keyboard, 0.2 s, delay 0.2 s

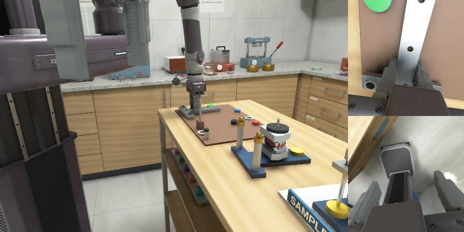R -69 22 257, 0 100 0, -44 0 -90, 94. L 82 300 953, 1 100 0, 24 0 -97, 32. Base. Camera 1187, -1 33 95, 100 3 0

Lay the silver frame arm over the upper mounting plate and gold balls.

L> d9 r36 s25 e1 x10
